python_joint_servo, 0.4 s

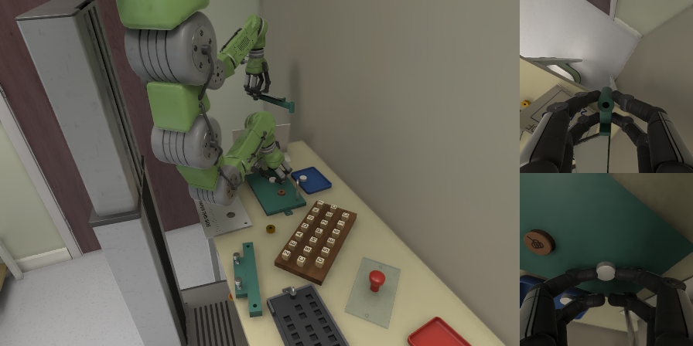R joints -56 -2 16 84 145 96 79, 355 161 820, 25 19 -95, -61 79 0, 19, tips 18 -18 130, 18 18 130, -18 9 127, -18 -10 127. L joints 44 -18 84 45 122 145 -68, 377 490 1009, 0 0 -100, 83 56 0, 11, tips 19 13 145, 18 -14 145, -18 -14 145, -18 13 146. Torso joints 792. Base. Camera 86 -784 1514, 18 81 -57, 97 -24 -4
right.servo_j([-0.971, -0.042, 0.281, 1.462, 2.535, 1.679, 1.379])
right.gripper.move(0.019)
right.move_thumb(0.018, -0.018, 0.130)
right.move_index(0.018, 0.018, 0.130)
right.move_middle(-0.018, 0.009, 0.127)
right.move_ring(-0.018, -0.010, 0.127)
left.servo_j([0.776, -0.310, 1.473, 0.778, 2.136, 2.525, -1.189])
left.gripper.move(0.011)
left.move_thumb(0.019, 0.013, 0.145)
left.move_index(0.018, -0.014, 0.145)
left.move_middle(-0.018, -0.014, 0.145)
left.move_ring(-0.018, 0.013, 0.146)
torso.move(0.792)
base.move(0.000, 0.000, 0.000)

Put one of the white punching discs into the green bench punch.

right.servo_j([-0.971, -0.047, 0.284, 1.468, 2.532, 1.683, 1.377])
right.gripper.move(0.026)
right.move_thumb(0.018, -0.022, 0.130)
right.move_index(0.018, 0.021, 0.130)
right.move_middle(-0.018, 0.012, 0.127)
right.move_ring(-0.018, -0.013, 0.127)
left.servo_j([0.780, -0.308, 1.477, 0.771, 2.138, 2.532, -1.196])
left.gripper.move(0.000)
left.move_thumb(0.018, -0.015, 0.130)
left.move_index(0.019, 0.028, 0.117)
left.move_middle(-0.017, 0.032, 0.106)
left.move_ring(-0.017, -0.033, 0.109)
